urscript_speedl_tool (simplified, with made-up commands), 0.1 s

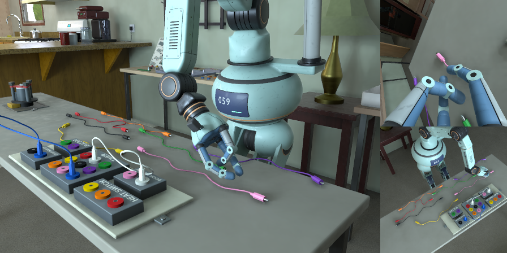R 100 309 698, 52 66 -54, -47 75 46, 23, tips 0 28 102, 13 8 147, -13 7 147. Base. Camera 1068, 0 28 96, 100 1 0

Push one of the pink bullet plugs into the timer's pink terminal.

speedl(in_tool([-0.002, 0.000, 0.014, 0.02, 0.00, 0.07]), a=5)
rq_move(213)
set_thumb([0.000, 0.000, 0.000])
set_index([0.000, 0.000, 0.000])
set_middle([0.000, 0.000, 0.000])
set_base([0.000, 0.000, 0.00])
